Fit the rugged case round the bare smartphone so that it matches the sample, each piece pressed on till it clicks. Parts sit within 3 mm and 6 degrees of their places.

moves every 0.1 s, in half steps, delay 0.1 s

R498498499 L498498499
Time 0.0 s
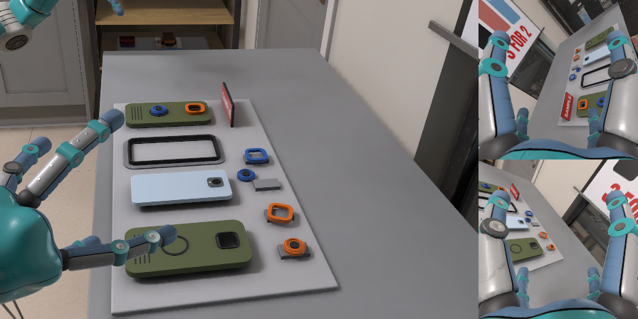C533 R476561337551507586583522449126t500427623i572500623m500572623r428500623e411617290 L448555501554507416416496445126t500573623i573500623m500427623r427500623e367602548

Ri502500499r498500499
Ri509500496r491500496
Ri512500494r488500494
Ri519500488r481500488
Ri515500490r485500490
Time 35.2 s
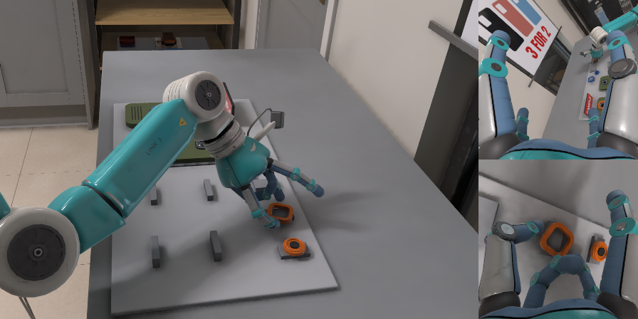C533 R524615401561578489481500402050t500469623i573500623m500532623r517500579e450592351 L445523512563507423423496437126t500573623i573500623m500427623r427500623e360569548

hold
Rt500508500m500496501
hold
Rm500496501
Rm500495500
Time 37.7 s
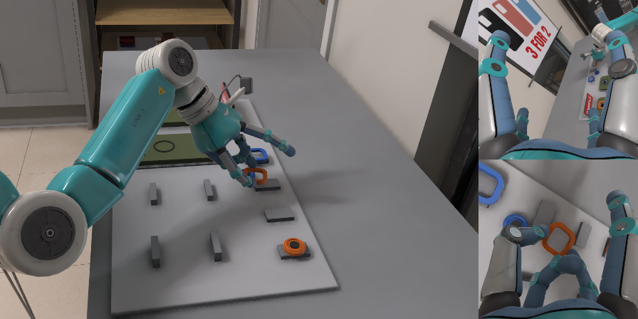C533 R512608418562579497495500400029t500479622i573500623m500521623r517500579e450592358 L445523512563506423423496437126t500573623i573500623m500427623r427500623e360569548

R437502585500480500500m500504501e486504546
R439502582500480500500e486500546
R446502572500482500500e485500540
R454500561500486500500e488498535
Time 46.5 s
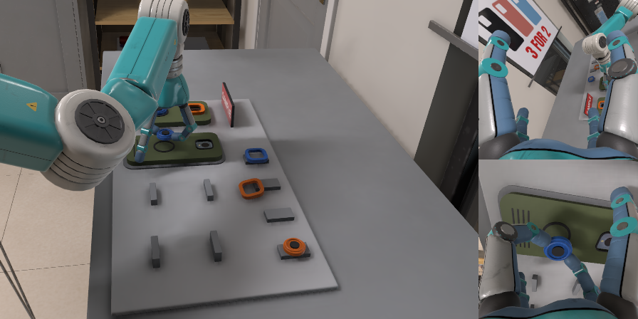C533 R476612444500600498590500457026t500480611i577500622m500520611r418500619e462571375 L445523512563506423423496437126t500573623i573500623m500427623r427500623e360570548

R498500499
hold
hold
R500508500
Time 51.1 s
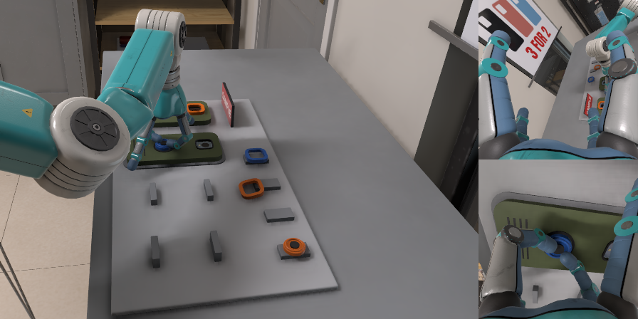C533 R476616444500600500590500456011t500488608i594500611m500513608r404500609e461573374 L444523511563506423423496437126t500573623i573500623m500427623r427500623e360569548

R498524499t500510495i496500503m500483490r505500504
Rt500512493i495500504m500481486r506500505
R503514495t500508497i495500503m500487491r505500504
R503502495t500504500i499500501m500492496r501500501
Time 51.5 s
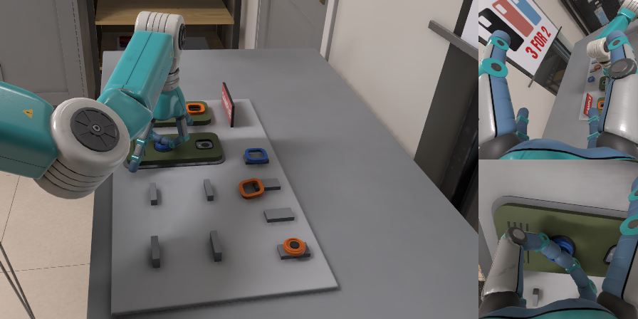C533 R475617444500600500590500456000t500494604i590500613m500504603r409500613e460574374 L445523512563506423423496437126t500573623i573500623m500427623r427500623e360570548

R502488494t500497504i504500497m500503503r497500497
R501478496t500491506i506500496m500510506r496500496
R498472499i506500495m500511506
R498480499
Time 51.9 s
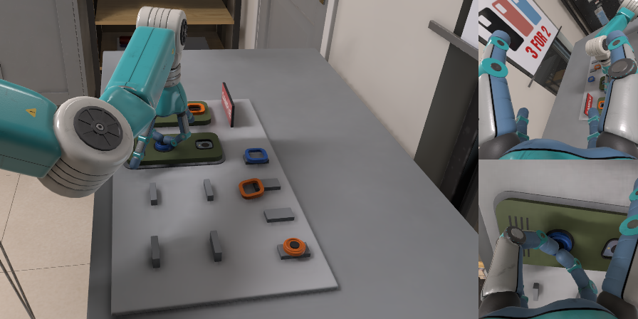C533 R475615444500600499590500456006t500489609i594500611m500509608r410500614e461573374 L445523512563507423423496437126t500573623i573500623m500427623r427500623e360570548

R498490499
Rt500499501i502500498
Ri503500497
hold
hold
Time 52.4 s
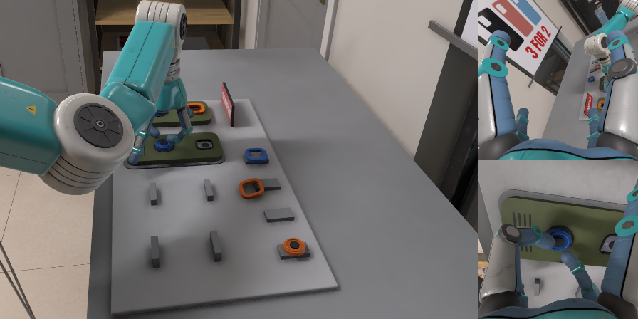C533 R475613444500600499590500456016t500485611i594500611m500515611r410500614e461572374 L445523512563506423423496437126t500573623i573500623m500427623r427500623e360569548

R500486500e508486498
R500476500e513478499
R500480500
hold
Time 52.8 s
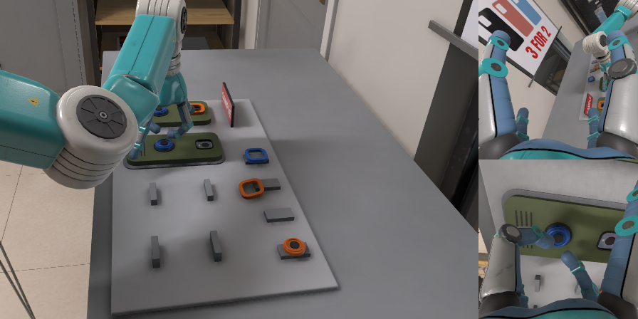C533 R476610444500600499590500456017t500485611i594500611m500515611r410500614e463570374 L445523512563506423423496437126t500573623i573500623m500427623r427500623e360569548

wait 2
R498496499t500509507i495500503m500489501r503500502
Ri486500510r505500504
Ri489500507m500489501r510500507
Rt500501503i479500511m500496503r525500512
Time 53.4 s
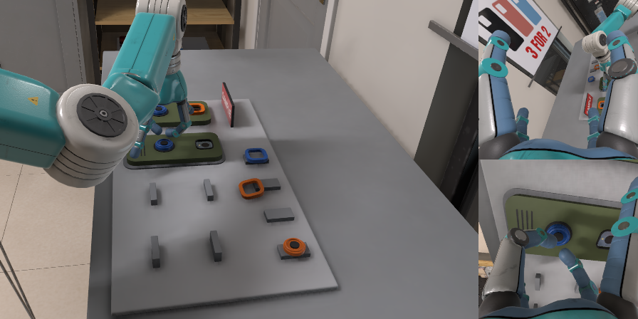C533 R476610444500600499590500456005t500491617i588500616m500509613r414500617e463569374 L445523512563506423423496437126t500573623i573500623m500427623r427500623e360569548

Ri475500510m500500504r525500511
Rt500499502i474500509m500503505r526500509
Rt500499501i473500506m500504505r527500505
Rt500499501i478500503m500505505r527500503
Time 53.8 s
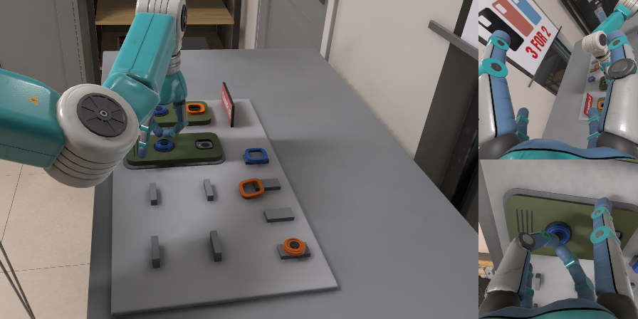C533 R476610444500600499590500456001t500492620i558500630m500506617r438500628e463569374 L445523512563506423423496437126t500573623i573500623m500427623r427500623e360569548

Rt500498502i484500501m500504505r527500500
Rt500497502i490500500m500503503r524500498
Ri492500499r519500497
Ri492500499r514500496
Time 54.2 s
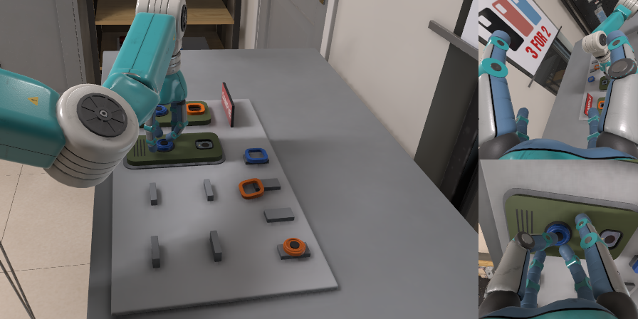C533 R476610444500600499590500456008t500489622i536500632m500511623r470500631e463569374 L445523512563506423423496437126t500573623i573500623m500427623r427500623e360569548

Ri492500498r510500496
Ri492500498r507500496
Ri492500497r506500496
Ri492500497
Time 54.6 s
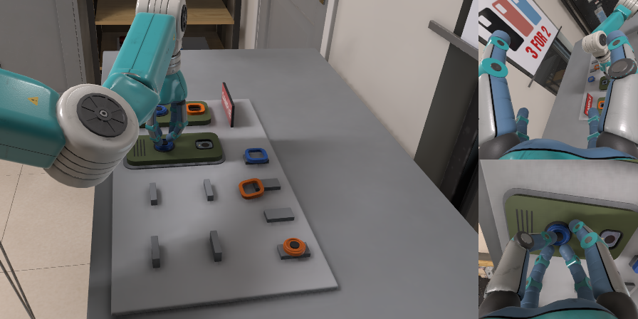C533 R476610444500600499590500456010t500488623i526500631m500511623r484500626e463569374 L445523512563506423423496437126t500573623i573500623m500427623r427500623e360569548

R498500499i492500496
R498508499i493500496
R498516499i493500496
R500520500
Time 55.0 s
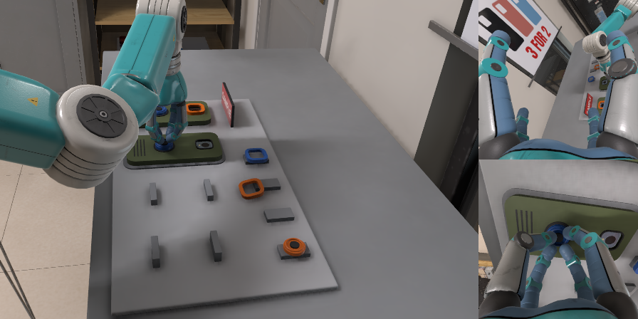C533 R476611444500600499590500456010t500488623i516500626m500511623r488500623e463570374 L445523512563506423423496437126t500573623i573500623m500427623r427500623e360569548

R498524499i496500497
R498530496i496500497
R497534493
R497536493t500500501i499500500
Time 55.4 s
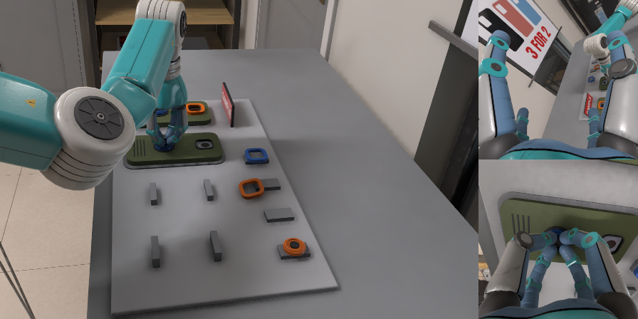C533 R476612444501600500590500456010t500488623i512500623m500511623r488500623e462570374 L445523512563506423423496437126t500573623i573500623m500427623r427500623e360569548

Rt500500502i501500501m500501502r499500502
Rt500500503i502500502r499500503
Rt500499503m500500503
R499534494m500500502r500500501
R500520493t500499500i499500499m500499500r499500500
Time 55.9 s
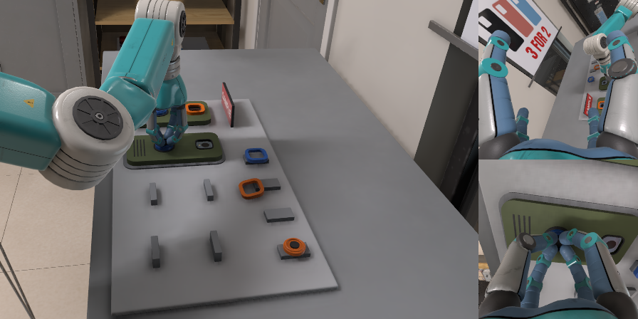C533 R476612444500600501590500456009t500490624i511500623m500512623r490500623e462570374 L444523511563506423423496437126t500573623i573500623m500427623r427500623e360570548

R500504493m500501498r500500499
R499488494t500497500m500503497
R499476494t500496501m500504498e512480496
R497476498t500488501i522500506m500505495r476500505
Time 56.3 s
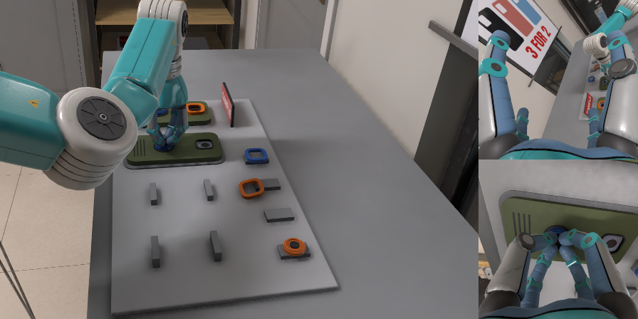C533 R476612444499600499590500456010t500489624i510500622m500512622r490500623e463570374 L445523512563506423423496437126t500573623i573500623m500427623r427500623e360570548

Rt500482500i553500504m500508493r445500504
Rt500481498i559500500m500513493r436500497
Rt500487495i553500491m500511495r446500489
Rt500494493i539500485m500507497r466500486
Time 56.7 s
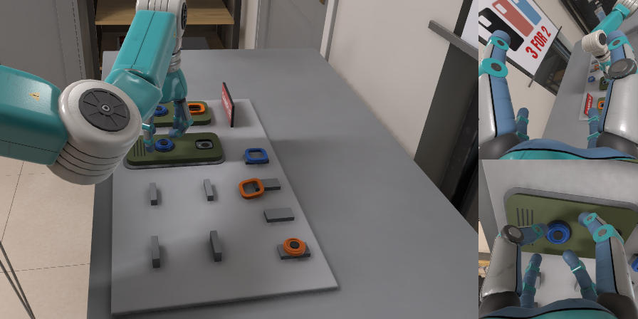C533 R476609444500600499590500456034t500471624i551500629m500519615r446500629e464568374 L445523512563507423423496437126t500573623i573500623m500427623r427500623e360569548

Rt500499493i521500489m500502498r480500489
Rt500502493i517500488r488500492
Rt500503494i511500492r490500493
Rt500504496r492500494
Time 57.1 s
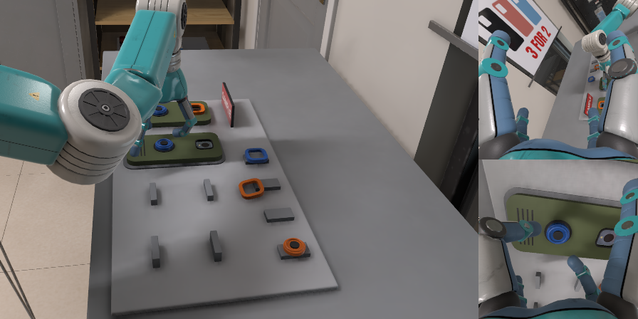C533 R476609444500600499590500456046t500466617i586500616m500526612r413500616e464568374 L445523512563507423423496437126t500573623i573500623m500427623r427500623e360569548

Rt500505498i504500497
Rt500506499
hold
R498496499
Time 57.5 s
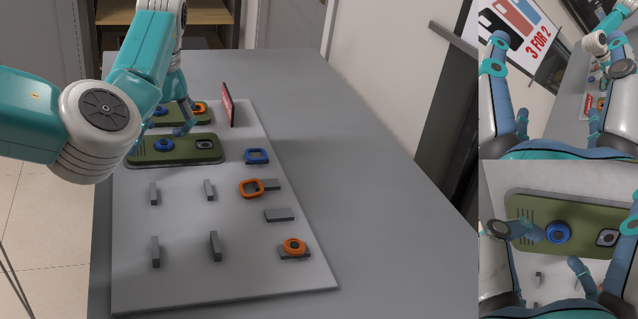C533 R476609444500600499590500456039t500473612i596500609m500525611r405500609e464568374 L445523512563507423423496437126t500573623i573500623m500427623r427500623e360569548

R502488497502502497500
R507482493504506493500e511486483
R513482487508512491500e517482471
R518486484512516489500e514492461
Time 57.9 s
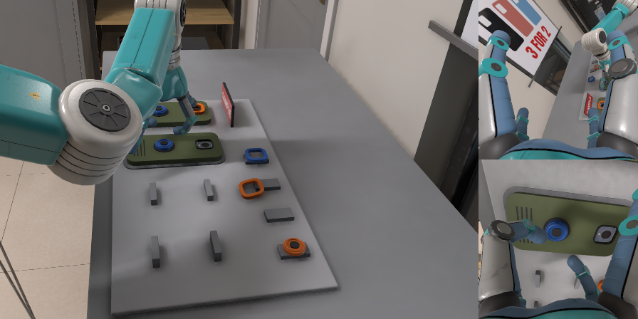C533 R476607443502600501589499454037t500475611i596500609m500525611r405500610e465567372 L445523512563506423423496437126t500573623i573500623m500427623r427500623e360569548

R522490479515520486500
R525490478518522484500
R526488476520522482500
R526488476517524482500
